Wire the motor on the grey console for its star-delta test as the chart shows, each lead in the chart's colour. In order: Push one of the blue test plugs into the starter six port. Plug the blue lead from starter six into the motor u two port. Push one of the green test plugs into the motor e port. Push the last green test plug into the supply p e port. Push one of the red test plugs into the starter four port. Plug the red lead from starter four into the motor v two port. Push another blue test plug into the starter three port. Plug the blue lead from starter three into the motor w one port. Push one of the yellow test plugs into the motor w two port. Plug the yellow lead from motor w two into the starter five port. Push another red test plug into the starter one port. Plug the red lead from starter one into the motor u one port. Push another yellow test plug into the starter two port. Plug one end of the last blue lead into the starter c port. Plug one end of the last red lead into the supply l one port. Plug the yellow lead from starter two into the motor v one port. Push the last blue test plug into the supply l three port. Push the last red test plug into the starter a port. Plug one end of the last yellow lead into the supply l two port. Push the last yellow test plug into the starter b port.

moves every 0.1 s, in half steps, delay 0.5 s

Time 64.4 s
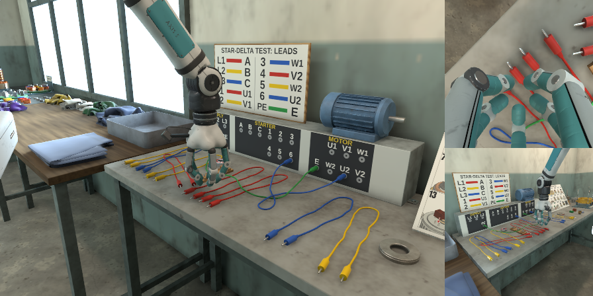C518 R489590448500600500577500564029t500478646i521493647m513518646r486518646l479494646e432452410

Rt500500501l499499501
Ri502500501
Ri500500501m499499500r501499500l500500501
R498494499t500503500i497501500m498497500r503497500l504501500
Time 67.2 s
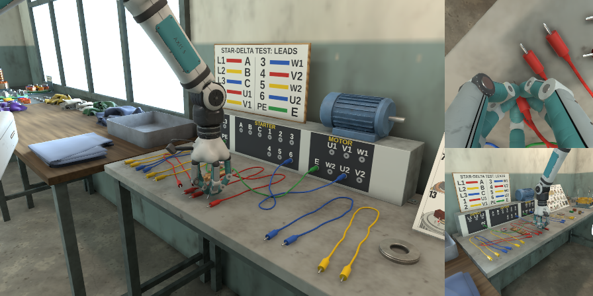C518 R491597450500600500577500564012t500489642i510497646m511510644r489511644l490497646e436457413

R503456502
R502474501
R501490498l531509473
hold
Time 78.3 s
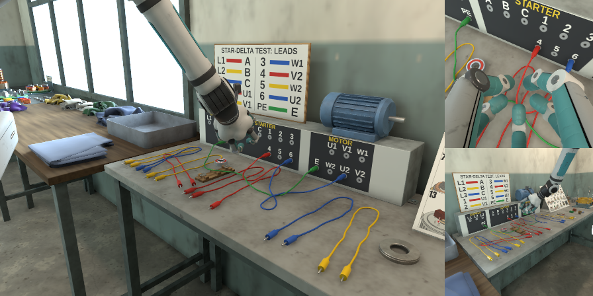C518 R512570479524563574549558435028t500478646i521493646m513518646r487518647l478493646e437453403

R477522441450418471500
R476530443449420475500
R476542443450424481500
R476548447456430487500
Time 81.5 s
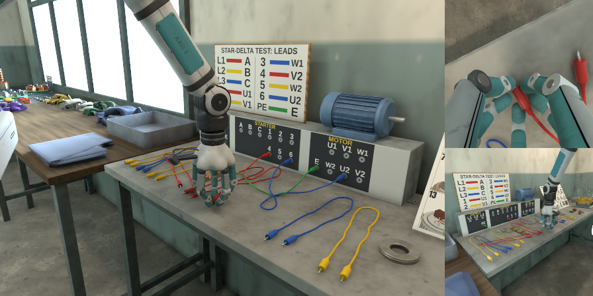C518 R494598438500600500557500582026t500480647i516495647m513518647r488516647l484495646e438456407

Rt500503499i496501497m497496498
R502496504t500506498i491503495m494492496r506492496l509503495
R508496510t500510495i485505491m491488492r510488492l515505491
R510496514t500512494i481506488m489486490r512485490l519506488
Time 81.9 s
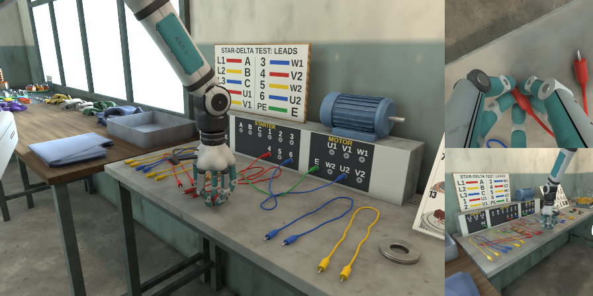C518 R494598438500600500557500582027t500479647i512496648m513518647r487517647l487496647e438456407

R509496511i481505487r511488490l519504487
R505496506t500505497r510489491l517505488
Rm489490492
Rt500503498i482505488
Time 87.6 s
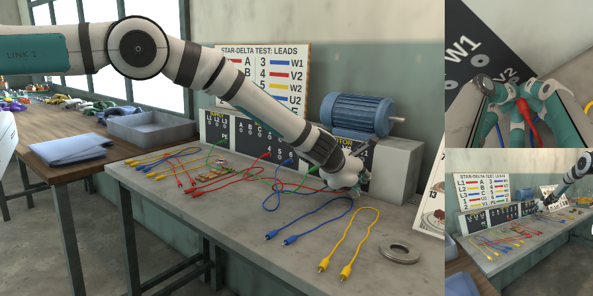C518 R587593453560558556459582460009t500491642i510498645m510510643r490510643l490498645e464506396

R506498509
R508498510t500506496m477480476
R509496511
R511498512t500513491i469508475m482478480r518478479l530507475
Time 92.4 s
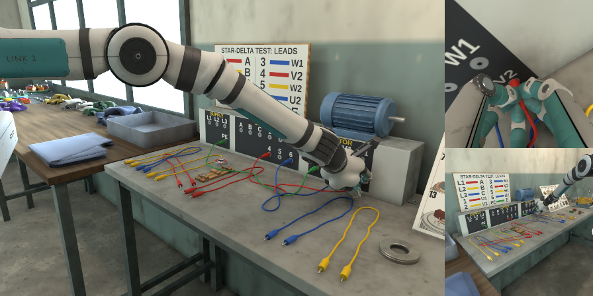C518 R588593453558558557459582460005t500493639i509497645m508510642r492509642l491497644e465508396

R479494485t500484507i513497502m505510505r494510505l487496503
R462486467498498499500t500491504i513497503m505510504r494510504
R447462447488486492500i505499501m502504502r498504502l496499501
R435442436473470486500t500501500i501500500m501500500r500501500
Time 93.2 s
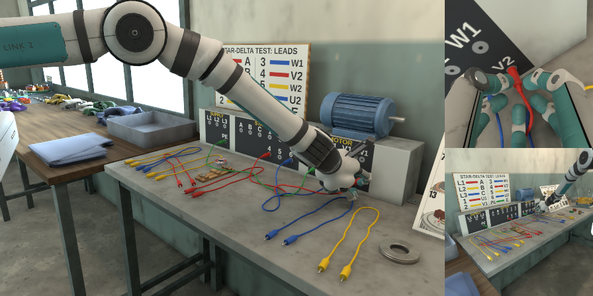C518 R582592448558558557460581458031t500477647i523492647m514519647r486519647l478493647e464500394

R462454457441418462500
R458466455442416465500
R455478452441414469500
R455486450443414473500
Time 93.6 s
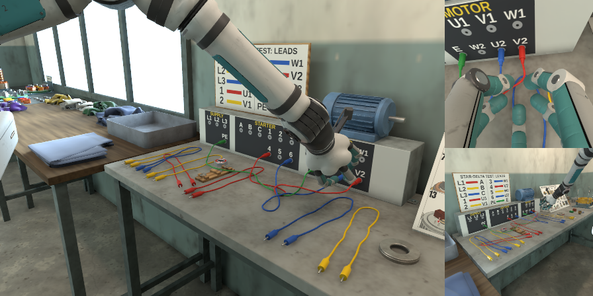C518 R570577436549565558502565424030t500477647i522493647m513519647r487519647l478493646e459477387

R455494450444412476500
R455504450443410480500
R453516451446408487500
R453526451447408493500
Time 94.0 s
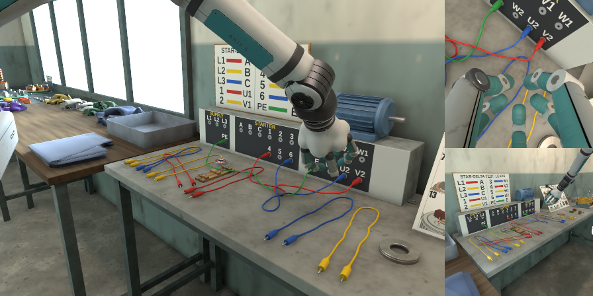C518 R560569427535578552565521426029t500477647i522493647m513519647r487519647l478493646e454466384

R455540450450410499500
R458550452452416506500
R464550461463436508500
R473542469474456509500
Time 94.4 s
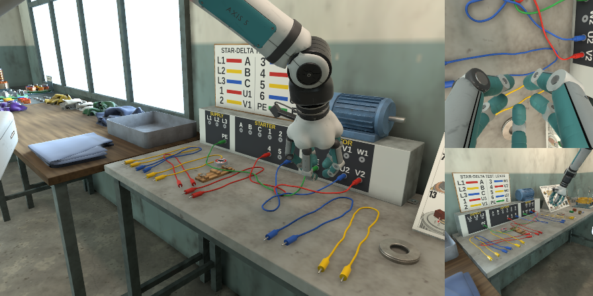C518 R550570415520592535597486482029t500477647i521493647m513519647r487518647l478493646e450461383

R484526481487478505500
R495508494494494501500
hold
hold
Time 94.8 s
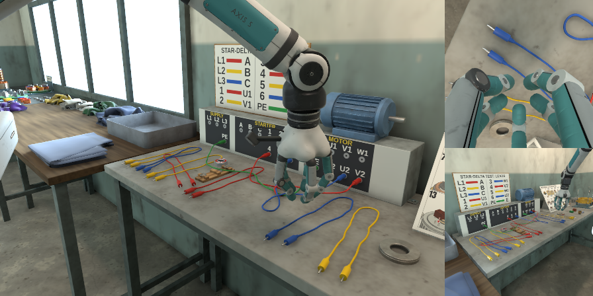C518 R540579405504600509587492549029t500477647i521493647m513519647r487518647l478493646e451463385

R496518495500496500500
R491538489500494500500
R490552486500492500500
R492552487500492500500
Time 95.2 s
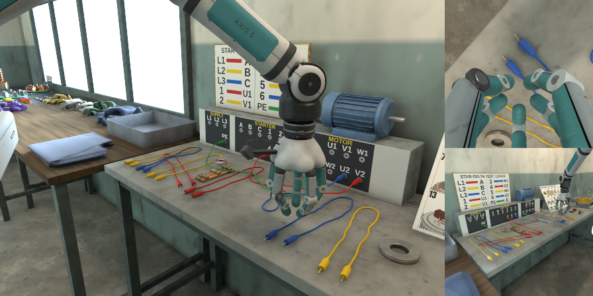C518 R537584401501600500579499561029t500477647i521493647m513519647r487518647l478493646e452465387

R493544493
R497530498
R498524499
R498520499
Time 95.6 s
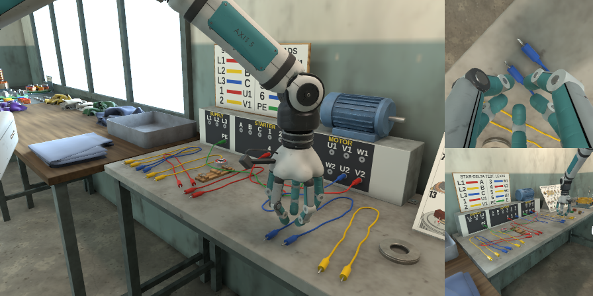C518 R536590400500600500577500564029t500477647i521493647m513519647r487518647l478493646e453467387

R498512499
hold
hold
R498494499t500502500i498500500m499498500r501498500l501501500
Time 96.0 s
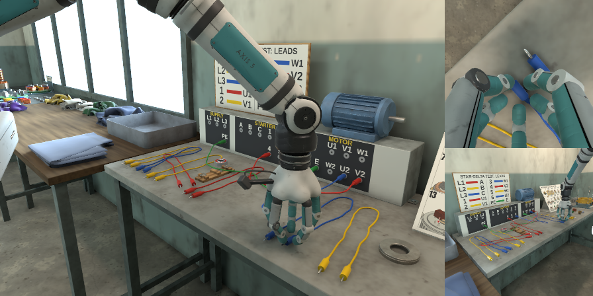C518 R535599399500600500575500566029t500477647i521493647m513519647r487518647l478493646e456472386

R497488498t500505500i495501500m497495500r503495500l504502500
R497484498t500505500
R498484499t500505500i495502500m498497499r502497499l505501500
R498488499t500500499i495502500m499500499r501500499l505501500
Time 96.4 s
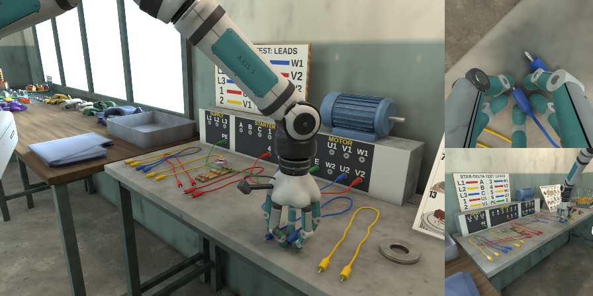C518 R535601399500600500575500566029t500478647i521493647m513518647r487518647l478493646e457474387

Ri495502500l505501500
Ri494502500l505502500
Ri494502500l505502500
Ri498501500l503501500
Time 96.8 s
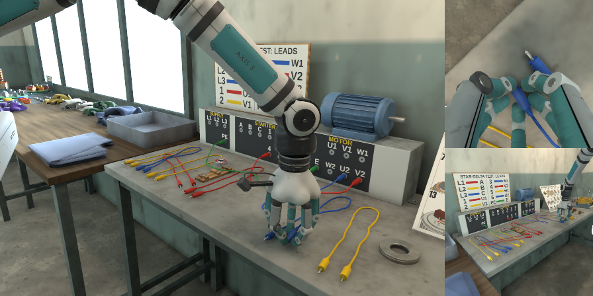C518 R535599399500600500575500566022t500481647i518494647m512515648r488515648l482494647e456472386

Rt500502499i496501497m497497498r503497498l504501497
hold
hold
R507498505t500502500i494502497m497496498r503496498l505501498
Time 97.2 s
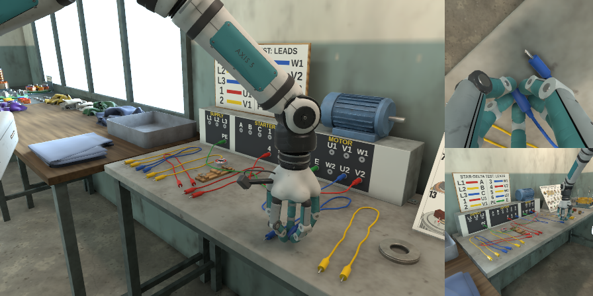C518 R535598399500600500575500566023t500481646i513496648m512516647r488516647l486496647e456471386

R512496511t500506497i488503493m493491495r507491495l511503494
R511496512t500510494i482505488m489486490r511486490l517505489
R509496508t500511494i480506487m489487490r512486490l519506487
R504496505m490489491r511488491l519505487
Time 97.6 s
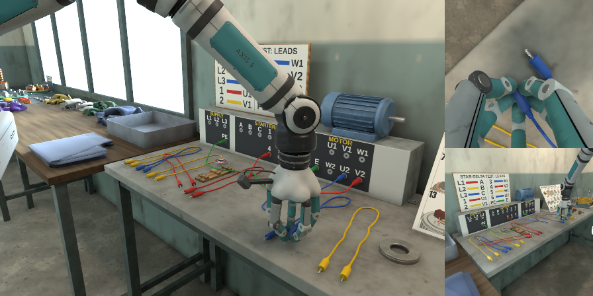C518 R535598399500600500575500566021t500482645i512496647m511515646r489515646l487496647e456471386

Rt500506497i481505487m493491494r507490493l520504487
R500498500m494491494r506490493l519502488
hold
R498498499r505490494
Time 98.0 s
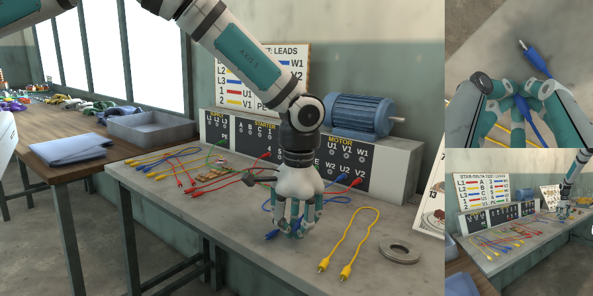C518 R537598401500600500575500566010t500487643i511497646m508510644r492510644l488497646e457473387

Rt500513492i470509476m488484486r511482486l529506478
Rt500517488i466510470m486480481r514478481l534507472
R500486500m486480481l534507471
R503466502i466510470m486480483r514479481
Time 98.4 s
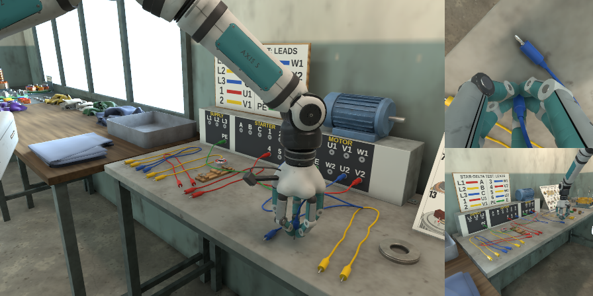C518 R538597401500600500575500566008t500488643i511497646m507509644r493510644l488497646e457474388

R502454504l535506471
R502454504i467509471m487481483
R503466502l534506471
R500484500
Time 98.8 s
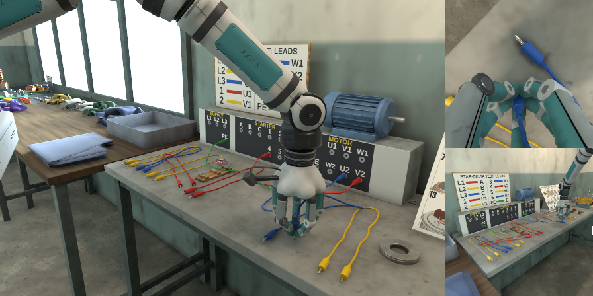C518 R538597401500600500575500566007t500488643i510497646m506508643r493509643l488497645e457474388

R498496499
Ri466509470r513479482l535505471
hold
R499484509499494497500
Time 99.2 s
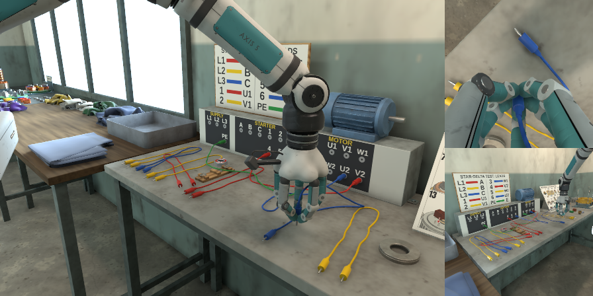C518 R539588402500600500575500566007t500488643i510497646m506508643r493509643l488497645e455470388

R499462523501486491500m488482484
R499442540501466481500
R498434557498442467500
R497440568497426459500
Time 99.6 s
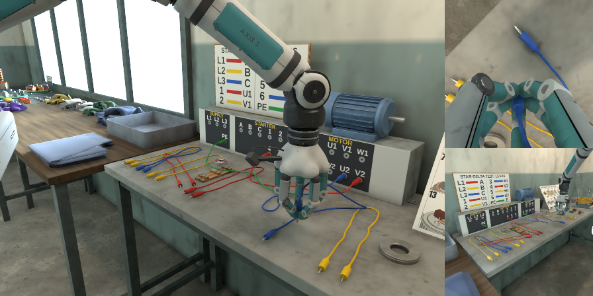C518 R539587402500600500575500566007t500488643i510497646m506508643r493509643l488497645e455469388

R496454573493420457500t500517488m488482485r512479482l535505470
R496470573487420455500
R495484571486420454500
R494492559486434461500
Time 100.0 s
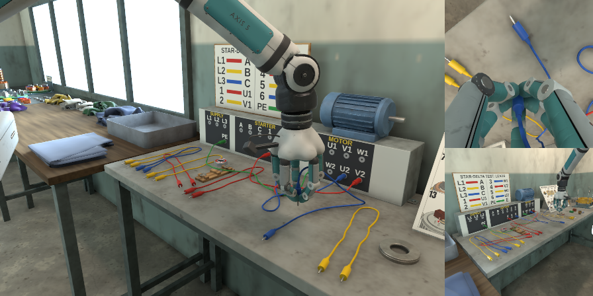C518 R540579409511599501561493579007t500488643i510497646m506508643r493509643l488496645e450463389

R497498537488454472500i466509469m489482486r511479483
R499500526492468480500
R499502523492472483500t500518488i468511472m484479479r517478478l532510473
R497502525491472482500
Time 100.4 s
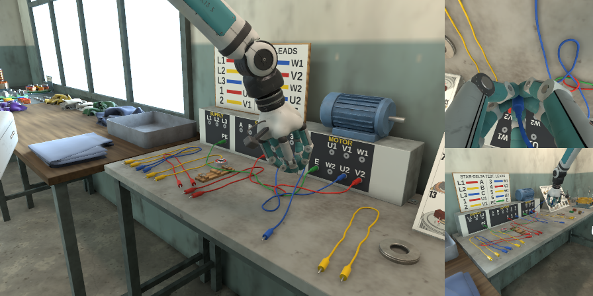C518 R540570426540591510501489599007t500488643i510497646m506508643r493509643l488496645e439451394

R496502527490470479500
R496504531489464473500
R495506535487460469500
R496508538485460468500
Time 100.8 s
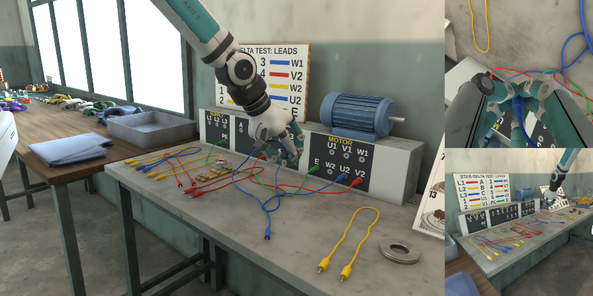C518 R540570434553583518466501594007t500488643i510497646m506508643r493509643l488496645e436449396

R496508548479452459500
R495510560475444449500
R497512568472442438500
R498512574471444432500
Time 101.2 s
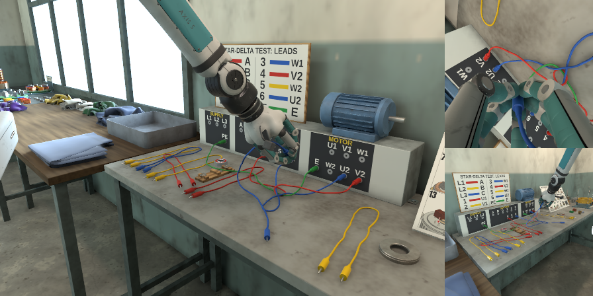C518 R540570442562574527445517582006t500488643i510497646m506508643r493509643l488498645e436449398

R501516580473448426500
R505518588475452423500
R512522593481462422500
R521524597489470424500
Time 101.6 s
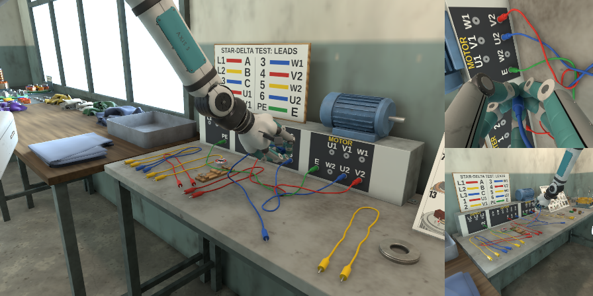C518 R540572454571557541430550551006t500488643i510497646m506508643r493509643l488498645e439454402

R523524583495480448500
R521518561
R513506533501498496500
hold
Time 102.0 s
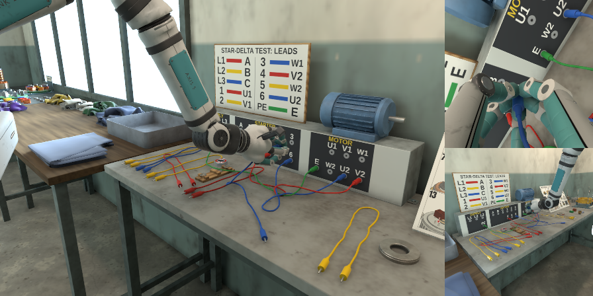C518 R541575474575525561458590514006t500488643i510497646m506508643r493509643l488498645e447469410

R501498498
hold
hold
hold
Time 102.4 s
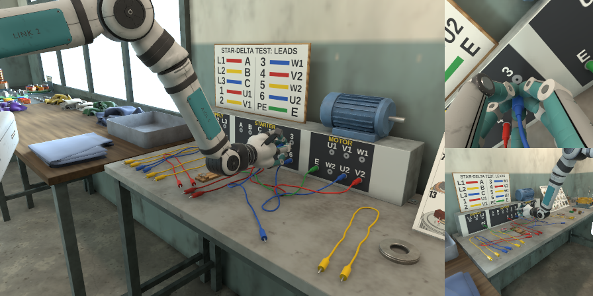C518 R545580491572505569486599507006t500488643i510497646m506508643r493509643l488498645e452490418

hold
R501496496
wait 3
R503498499
R505498503
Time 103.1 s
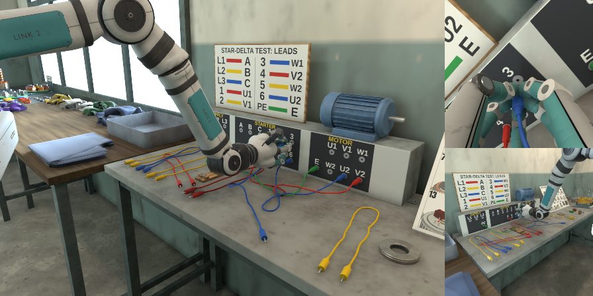C518 R546580491572505569487599507006t500488643i510497646m506508643r493509643l488498645e452491419

R507498505
R507498505
R507498505
R508496506
R508496506
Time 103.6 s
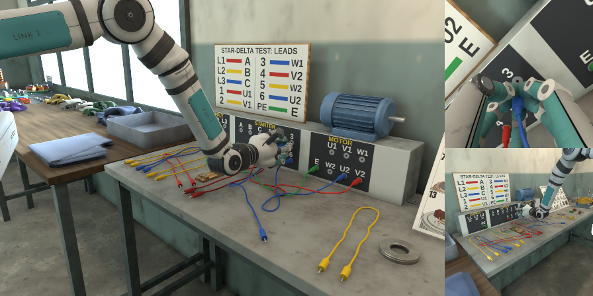C518 R546580491572505569487599507006t500488643i510497646m506508643r493509643l488498645e452491419

R505498506
R505498506
R508498506
R510498507
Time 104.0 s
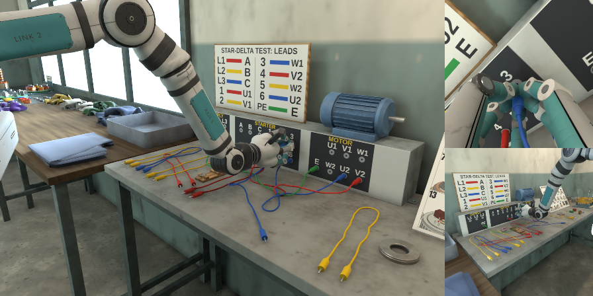C518 R548580493572505569486599507006t500488643i510497646m506508643r493509643l488498645e453493419

R510498507
R510496510
R512496511
R514498512
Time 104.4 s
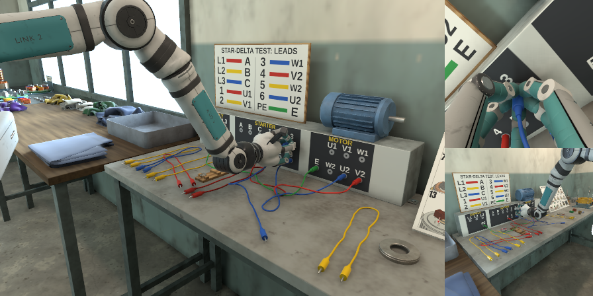C518 R549580494572505569486599507006t500488643i510497646m506508643r493509643l488498645e453494419

R499498497
hold
hold
hold
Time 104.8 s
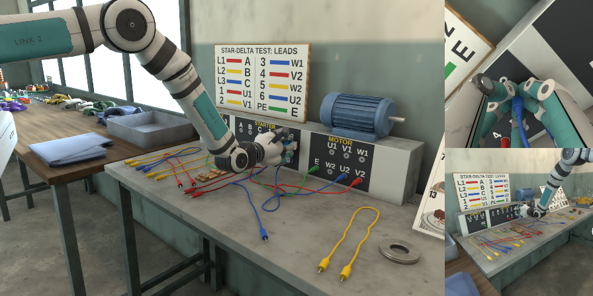C518 R551580495572505569487599507006t500488643i510497646m506508643r493509643l488498645e453496420

hold
hold
R499498497t500516490i470510476m486481482r515480482l530508477
R498498496t500510494i477507483m490487489r510486488l523506484
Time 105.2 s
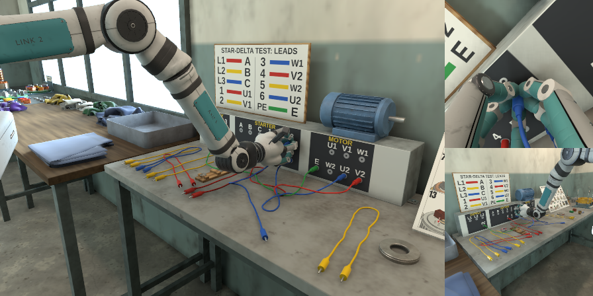C518 R551580495572505569487599507006t500488643i510497646m506508643r493509643l488498645e453496420

Rt500506497i483506489m493492494r507491493l518504490
R497496493t500503498i486504491m496494496r504494495l514503492
R494494491498498503500t500502499i489504493m497497497r503496497l511502494
R489492488493498507500t500501500i491503495m499498499r502497499l509502495
R485492483492496509500t500499500i492502496m499499499r501498499l508501496
R482490480493496507500t500499500i493501496m500499499r501499499l507501496
R489492485495498504500i494501496m500500499r500499499l505501497
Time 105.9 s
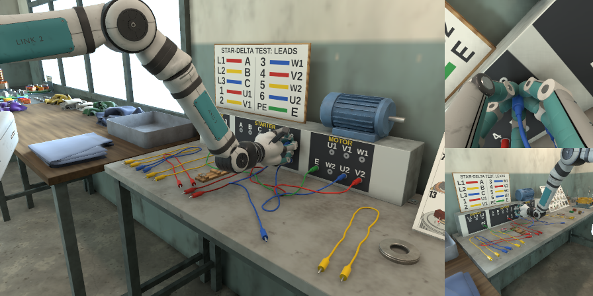C518 R551580495572505569487599507008t500487644i510497646m506509643r493510644l488497646e453495420

Rt500498501i495502497m500499500l505501498
Rm499499500r501498499l504501498
Ri496502498m500499500r501499499
Rr501499500l503501499
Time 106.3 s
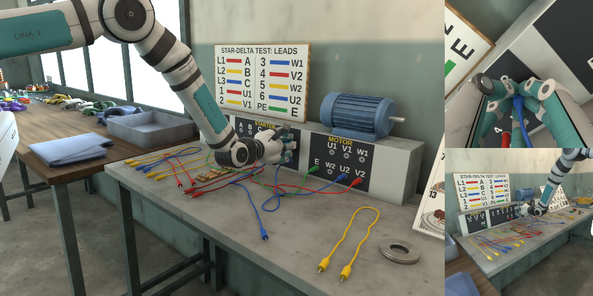C518 R549579494570512570482598502011t500486644i511497647m507511644r492511645l487497646e452491418

R498498496
R499498497
Rt500506497i487505492m494492494r506491494l513504492
Rt500519488i470510476m483477480r517476479l530509476
R502496501t500530476i458514454m475467460r525466459l542513455
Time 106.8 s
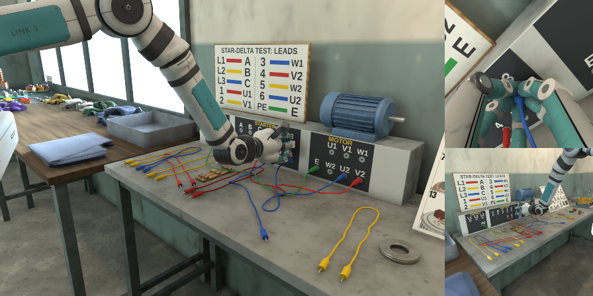C518 R548579493570514570481598500015t500484645i511496646m509512645r491513645l488497646e452488418

R503496502t500528475i456515448m475466456r526465454l544514449
R507496505t500527475i456515445m474466454r526465452l544515447
R510496507i456514446
R510496510t500526477m474466454
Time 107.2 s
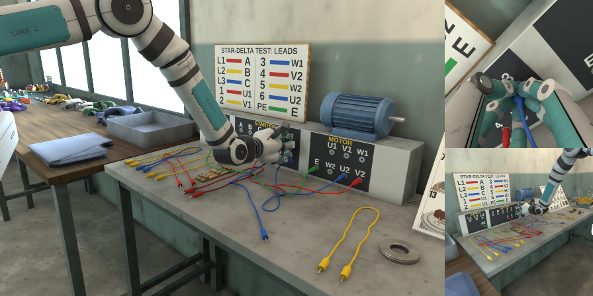C518 R548579493570514570481598500011t500487644i510497646m508511644r492512645l489497646e452488418

R512496511i456514447
R515496513
R519496518
R522496520
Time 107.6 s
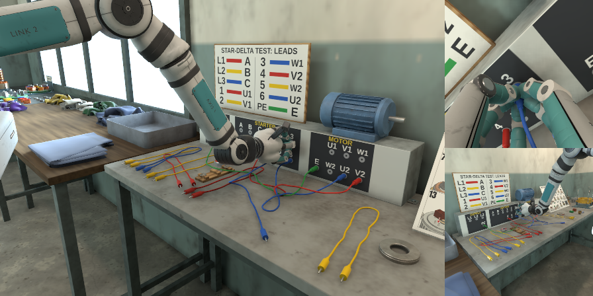C518 R549579493570514570480598500006t500491641i509497645m508509643r492510644l490497645e452489418

R526494523
R527494524
R503504502500500500500t500526477l543514449
hold
